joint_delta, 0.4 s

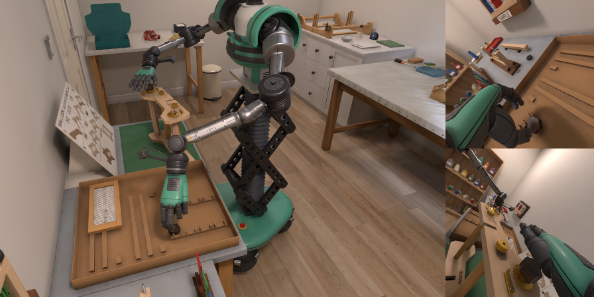R joints 51 47 -63 104 98 -33 -38, 471 -7 226, 15 44 -89, 31 83 46, 30, tips 55 104 74, 27 144 97, 4 154 101, -17 145 98, -40 124 85. L joints 43 62 -57 69 35 -65 87, 498 570 73, 0 0 -100, -37 -93 0, 45, tips 15 -17 124, 23 -77 125, 7 -77 125, -10 -40 66, -21 -39 60. Torso joints 364. Base. Camera 565 1252 750, -27 -80 -54, -95 32 0

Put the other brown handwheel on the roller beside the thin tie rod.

Rt500500500i500500500r500500500l500501499 L464555497537549640355501t499500500i500501500m500500500r500500500l500500500
